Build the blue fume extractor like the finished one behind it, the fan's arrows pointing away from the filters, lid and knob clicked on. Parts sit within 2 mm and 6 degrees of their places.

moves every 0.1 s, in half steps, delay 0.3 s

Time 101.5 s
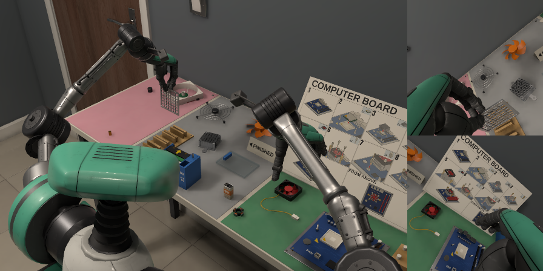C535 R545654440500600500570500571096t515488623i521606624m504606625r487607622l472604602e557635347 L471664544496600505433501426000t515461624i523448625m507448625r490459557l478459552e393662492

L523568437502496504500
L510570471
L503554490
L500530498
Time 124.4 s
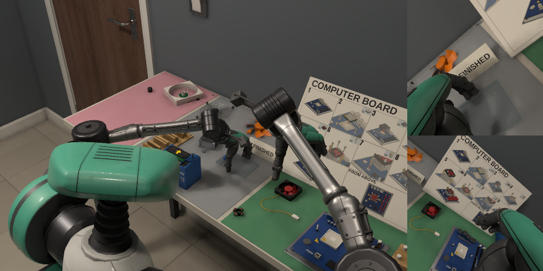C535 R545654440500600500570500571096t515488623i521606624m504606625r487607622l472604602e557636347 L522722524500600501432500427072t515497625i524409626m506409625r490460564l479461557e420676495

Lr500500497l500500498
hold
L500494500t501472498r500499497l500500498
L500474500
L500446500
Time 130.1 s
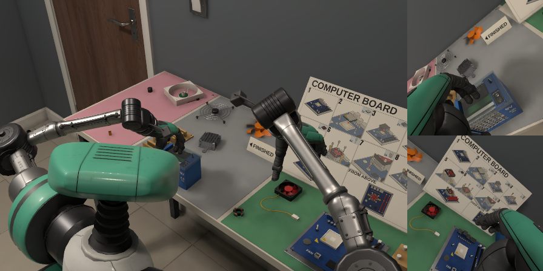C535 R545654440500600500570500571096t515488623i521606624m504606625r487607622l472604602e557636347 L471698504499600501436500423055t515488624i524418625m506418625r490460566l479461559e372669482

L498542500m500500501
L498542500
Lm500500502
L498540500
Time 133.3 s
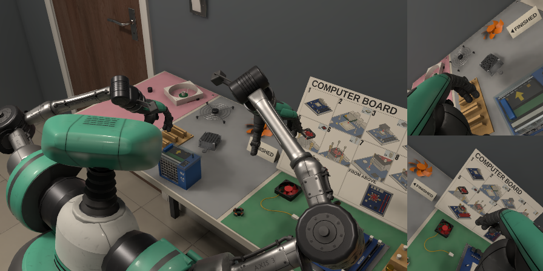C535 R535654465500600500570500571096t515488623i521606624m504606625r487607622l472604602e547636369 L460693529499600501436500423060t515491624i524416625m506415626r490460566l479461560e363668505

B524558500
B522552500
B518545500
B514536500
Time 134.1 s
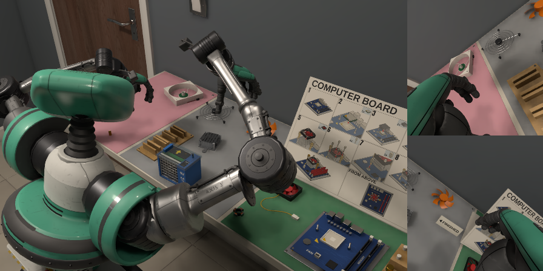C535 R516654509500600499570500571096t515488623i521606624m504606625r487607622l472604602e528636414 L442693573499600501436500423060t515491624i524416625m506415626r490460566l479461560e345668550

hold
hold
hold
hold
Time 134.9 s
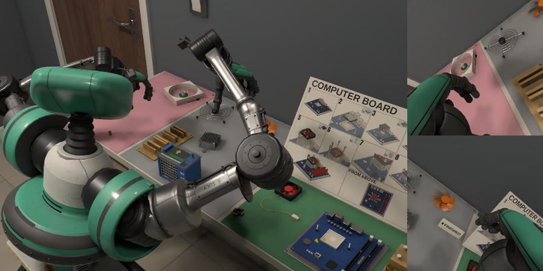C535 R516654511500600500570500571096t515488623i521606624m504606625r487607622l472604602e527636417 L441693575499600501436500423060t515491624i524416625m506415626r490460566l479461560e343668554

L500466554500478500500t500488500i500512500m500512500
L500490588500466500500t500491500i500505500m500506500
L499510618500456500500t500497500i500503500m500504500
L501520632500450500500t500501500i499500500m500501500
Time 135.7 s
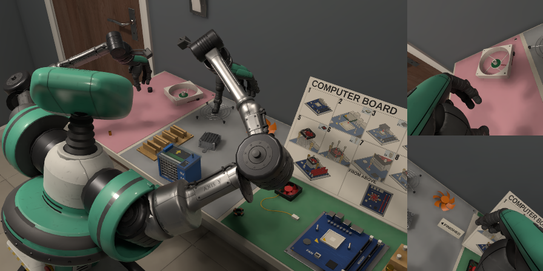C535 R516654511500600500570500571096t515488623i521606624m504606625r487607622l472604602e527636417 L442690601499600500467499406035t515479625i523429625m506429626r490460566l479461560e353669560

L500532632502448500500
L501548622502452500500i500499500r500500501
L500568588504466500500
L498582550504480500500
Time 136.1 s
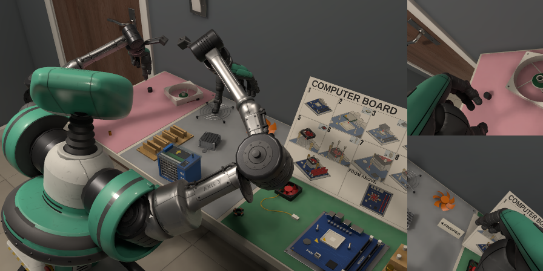C535 R516654511500600500570500571096t515488623i521606624m504606625r487607622l472604602e527636417 L442695629500600499505499400029t515475624i524430625m506431625r490460566l479461559e368669565

L499574520
L500552506
L500528500
hold
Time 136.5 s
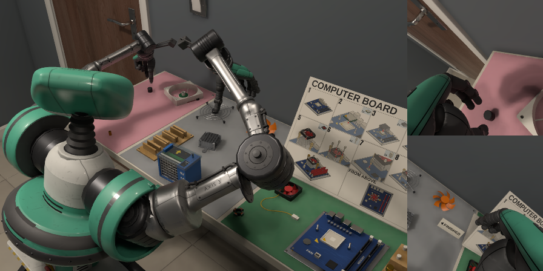C535 R516654511500600500570500571096t515488623i521606624m504606625r487607622l472604602e527636417 L443709645499600499526499403032t515477624i524430625m506430625r490460566l479461560e384672567

hold
hold
hold
L492512505
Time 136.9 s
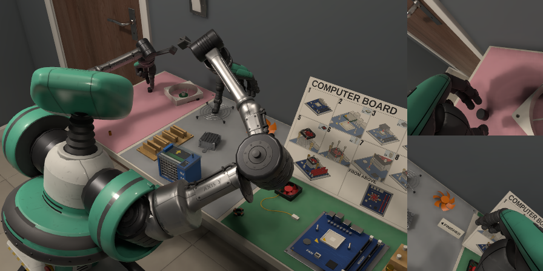C535 R516654511500600500570500571096t515488623i521606624m504606625r487607622l472604602e527636417 L443714645500600500526500403032t515477624i524430625m506430625r490460566l479461560e383675566

L485524511
L487530509
L496526504t500498500i500502500m500502500
L500518500t500495500i500504500m500505500
Li500504500
Lt500496500i500504500m500505500
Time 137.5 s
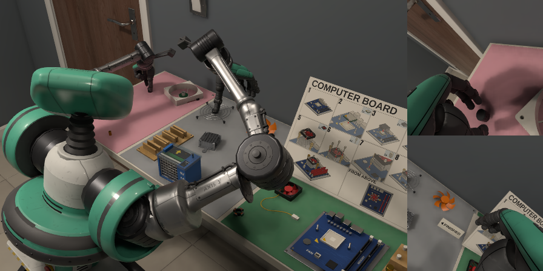C535 R516654511500600500570500571096t515488623i521606624m504606625r487607622l472604602e527636417 L441718647500600500526500403032t515477624i524430625m506430625r490460566l479461560e382676566

Lt500497500i500504500m500505500
Lt500497500i500504500m500505500
Lt500497500i500504500m500505500
Lt500496500i500505500m500505500
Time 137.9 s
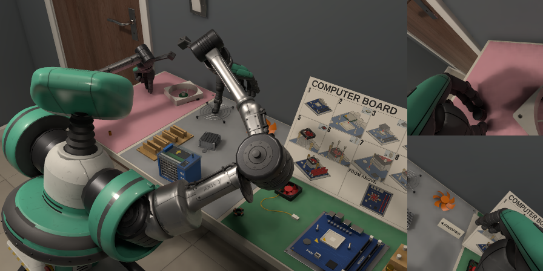C535 R516654511500600500570500571096t515488623i521606624m504606625r487607622l472604602e527636417 L441721647500600500526500403022t515472624i523434625m506435625r490460566l479461560e382677566

Lt500501500i500505500m501500500
Lt500499500i500501500m500501500
Lt501489497i499503499m500505498r500500498l500500498
L500496500t502481494i499506497m499508496r500500497l501500497
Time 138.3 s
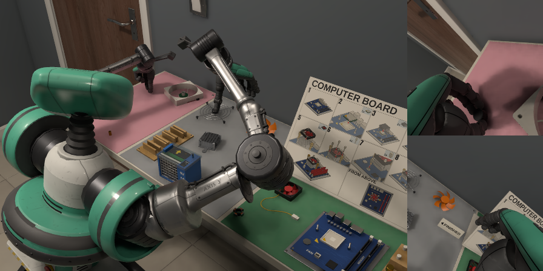C535 R516654511500600500570500571096t515488623i521606624m504606625r487607622l472604602e527636417 L441721647500600500526500403015t515470624i524439625m506440626r490460566l479461560e382677566

L500478500t501485496i499505498m500507497r500500497
L498452498t501485495i499507497m500508496r500500497l501499497e500476502
L498422498r500500497
L501402492t501485495r500500497l500500498
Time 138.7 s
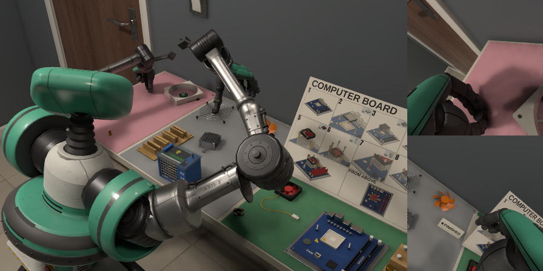C535 R516654511500600500570500571096t515488623i521606624m504606625r487607622l472604602e527636417 L441721647500600500526500403012t516468624i524440625m506441625r490460565l479461558e382677566

L515404463500506500500t501484495i498507498r500500497l500500498
L525422428500516500500l500500498
L536452396500522500500t501482494i498508497m499509496r500499497l500499498
L541476379500526500500t502480493i498510497l500499498e454498495
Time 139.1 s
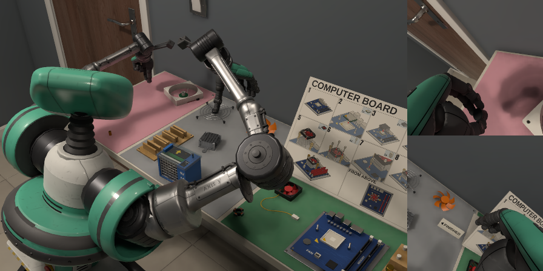C535 R516654511500600500570500571096t515488623i521606624m504606625r487607622l472604602e527635417 L441707646500600500526500403012t516468624i524440625m507442625r490460561l479460555e383672566

L545492371498528500500t502479492i498510496m499510495l500499498e464498495
L546494369498528502500r499499499
L546496369498528502500l500499499
L546494369498528500500r499499499
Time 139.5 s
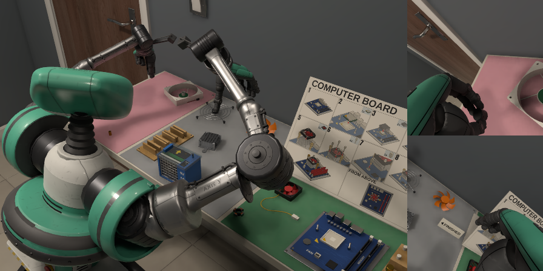C535 R516654511500600500570500571096t515488623i521606624m504606625r487607622l472604602e527636417 L447695628500600501512501401012t515468624i523440625m506442625r491459558l479459553e376670566

L546494369498528500500
L548494369498530500500e516496503
L548494369498530500500t501480493r500499499e528492504
L548494369498528500500e538492505
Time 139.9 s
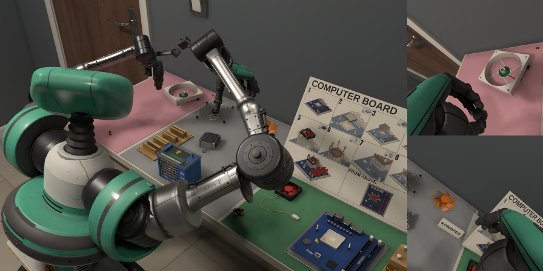C535 R516654511500600500570500571096t515488623i521606624m504606625r487607622l472604602e527636417 L456694601500600501492501400011t516467624i523440625m506442625r490458557l478458551e372670566

L548494367498528502500
L548494369498528502500e560490504
L546494369498528500500e558468500
L546492369498528500500e561446494
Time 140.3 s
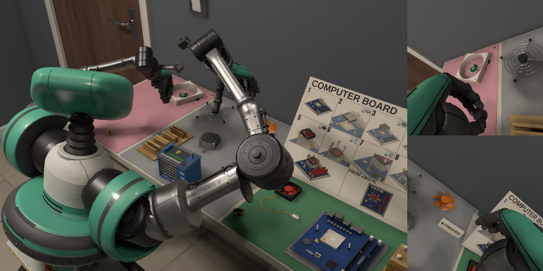C535 R516654511500600500570500571096t515488623i521606624m504606625r487607622l472604602e527636417 L465692574500600501473501404011t515467624i523440625m506442625r490458556l478458551e377669566

L546490369498530500500e563436488
L546492369498530500500e572438481
L545492373498528500500e576444475
L545494377498526500500e584460470
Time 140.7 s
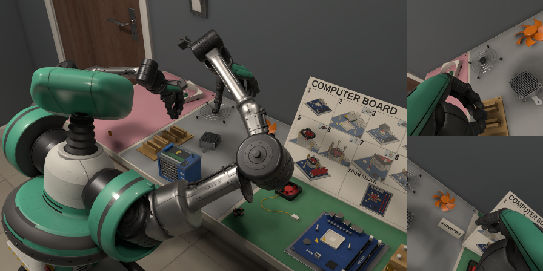C535 R516654511500600500570500571096t515488623i521606624m504606625r487607622l472604602e527636417 L474691548500600501454501411011t515467624i523440625m506442625r490457556l478458551e390663566

L540496389498524500500e581474468
L533502406498520500500
L520518441498514500500
L510528473
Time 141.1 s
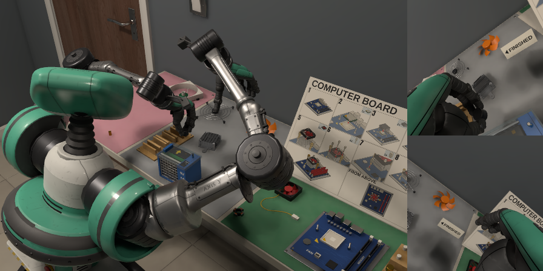C535 R516654511500600500570500571096t515488623i521606624m504606625r487607622l472604602e527635417 L483689521500600501437500422011t515467624i523440625m506442625r490457556l478458551e406651561

L503522492
hold
hold
hold
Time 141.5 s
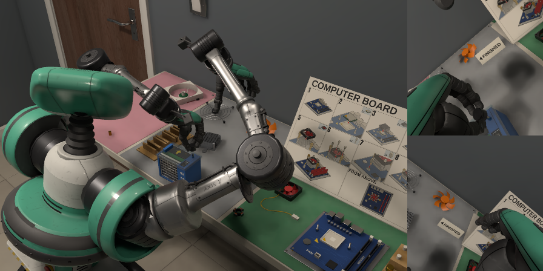C535 R516654510500600500570500571096t515488623i521606624m504606625r487607622l472604602e527635417 L487692507499600500430500429011t515467624i523440625m506442625r490457556l478458551e416651556

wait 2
L498502500
L498504502
L498506504500502500500
L498506504
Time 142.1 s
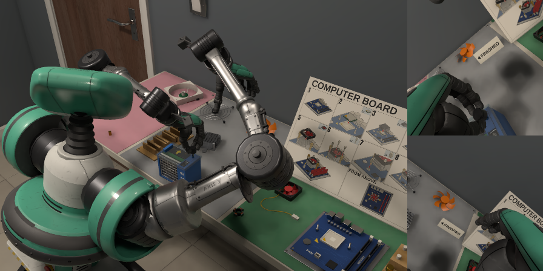C535 R516654511500600500570500571096t515488623i521606624m504606625r487607622l472604602e527635417 L487693507500600500430500429011t515467624i523440625m506442625r490457556l478458551e416651556

L498508502
L500508502
L500508500
L500508500
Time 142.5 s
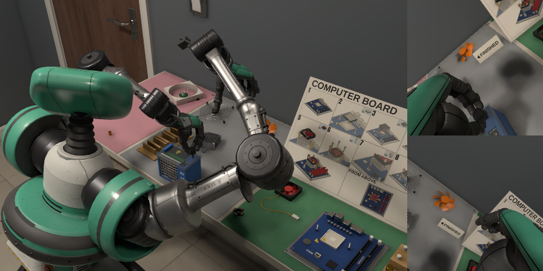C535 R516654511500600500570500571096t515488623i521606624m504606625r487607622l472604602e527635417 L487695508500600500429500430011t515467624i523440625m506442625r490457556l478458551e416652557

L500510500t501490497i500505499m500505498
L500510500500500502500t501500500i500500501m500501500
L500506498t500501500i500499500m500499500
Lt500501500i499499499m500498500
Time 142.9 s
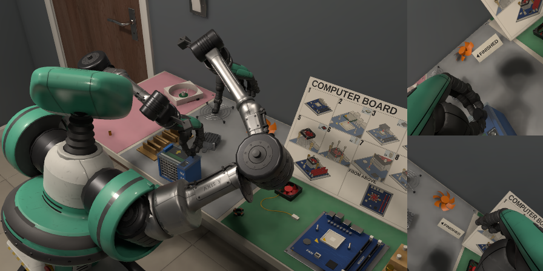C535 R516654511500600500570500571096t515488623i521606624m504606625r487607622l472604602e527635417 L487697508500600500429500429011t515467624i523440625m506442625r490457556l478458551e415653557

Lt500502499i499498499m500498499
L498500500t500502500i500497500m500497500
Lt500506500i500492500m500491500r500500503l501502502
Lm500491500r500501503l500501503
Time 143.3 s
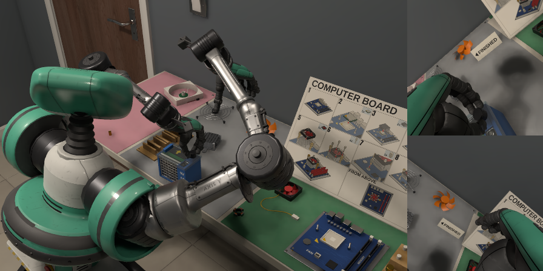C535 R516654511500600500570500571096t515488623i521606624m504606625r487607622l472604602e527635417 L487698508499600500429499429015t515469624i523438625m506439625r490457556l478458551e416654557

L500488498i500497500m500495500r500502507l501502506
L498470498r500501504l500501504
L489466489r500500504
L477480478r500500502l500500502e496476496
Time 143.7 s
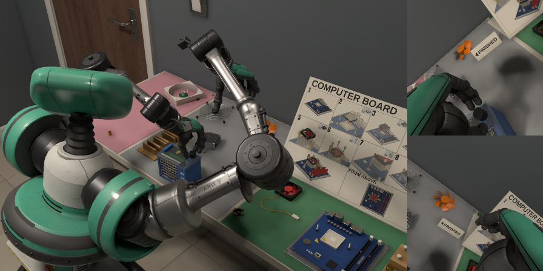C535 R516654511500600500570500571096t515488623i521606624m504606625r487607622l472604602e527635417 L487698508499600500429499429029t515475624i523430625m506431625r490458559l478459553e416654557

L476500476r500500502e497472492
L485514485r500500502e496478494
L494518494l501500501e498488496
L498522500500500500500
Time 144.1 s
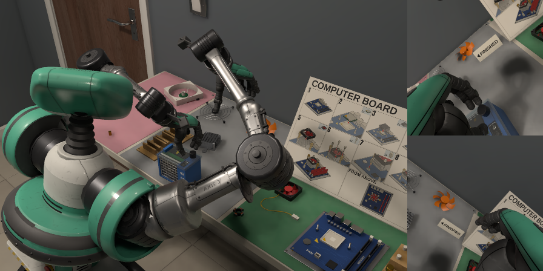C535 R516654511500600500570500571096t515488623i521606624m504606625r487607622l472604602e527636417 L484693505499600500429499429029t515475624i523431625m506431625r490459564l478460558e416651557

L500524500i501499501r500501501
L500530500m500499501l500500501
L498532498
L498532498i501496502m500497502
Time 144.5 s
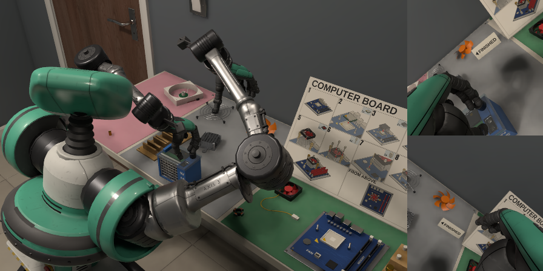C535 R516654510500600500570500571096t515488623i521606624m504606625r487607622l472604602e527635417 L483695504501600500429501429028t515475624i523432624m506432624r490459565l479461559e415648556

hold
Li502495502m500496502
Li502494502
L498522498m500495503
L498504498i502493503m500494503
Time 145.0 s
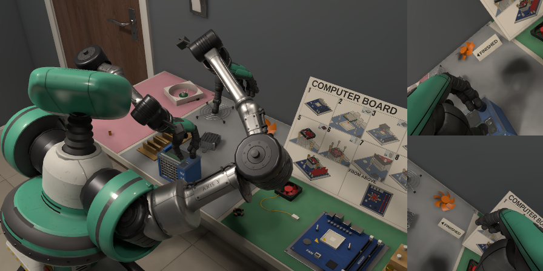C535 R515654510500600500570500571096t515488623i521606624m504606625r487607622l472604602e527635417 L483695504503600502430503429027t515475624i523434624m506433624r490460566l479461560e415648556

L502476496t500507500i502486502m500488502
L509444491t500512500i502480500m500481501
L514418477t500514501i500485499m500485499e508446473
L519408459i499495499m500495499e517428455
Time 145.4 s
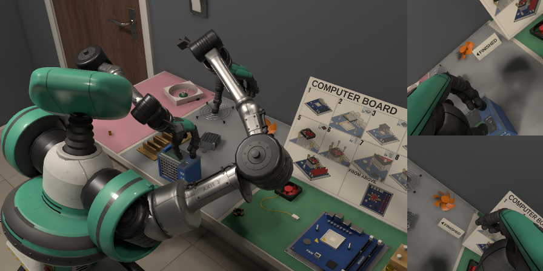C535 R516654510500600500570500571096t515488623i521606624m504606625r487607622l472604602e527636417 L483695504501600501429501429031t515476624i524430626m506429626r490460566l479461560e415648556

L524414450i499502499m500501499e520424445
L526428450t500501500i499503500e516430445
L523448460e510444451
L516462471e503456460
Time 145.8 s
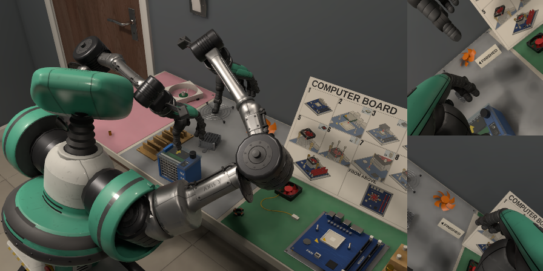C535 R516654511500600500570500571096t515488623i521606624m504606625r487607622l472604602e527636417 L486679498499600500429500429062t515490625i525413626m506414626r490460566l479461560e417639551

L509478483e498470474
L503488492
hold
L500500500
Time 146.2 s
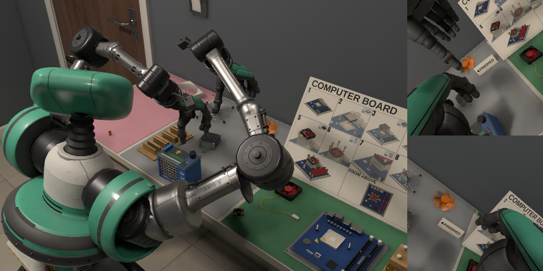C535 R516654511500600500570500571096t515488623i521606624m504606625r487607622l472604602e527636417 L490668490499600500429499429060t515490625i524416626m506415625r490460566l479461560e419627540

hold
hold
hold
hold
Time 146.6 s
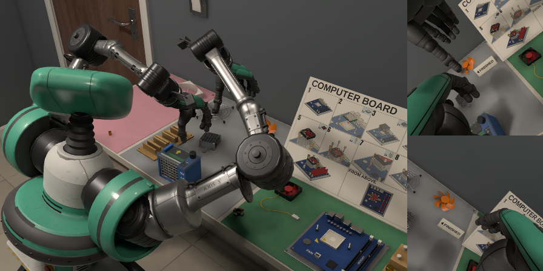C535 R516654511500600500570500571096t515488623i521606624m504606625r487607622l472604602e527635417 L490668490499600500429499429060t515490625i524416626m506415625r490460566l479461560e419625539

hold
hold
hold
hold
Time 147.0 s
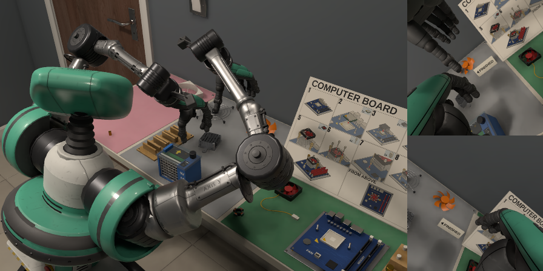C535 R516654511500600500570500571096t515488623i521606624m504606625r487607622l472604602e527635417 L490668490499600500429499429060t515490625i524416626m506415625r490460566l479461560e419625539

hold
hold
hold
hold
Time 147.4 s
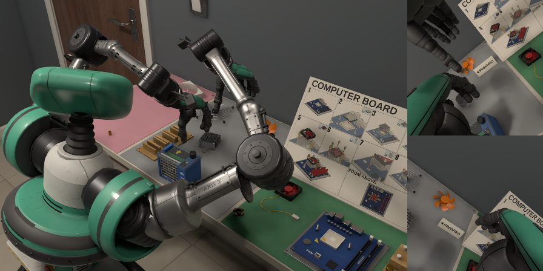C535 R516654511500600500570500571096t515488623i521606624m504606625r487607622l472604602e527635417 L490668490499600500429499429060t515490625i524416626m506415625r490460566l479461560e419625539

done
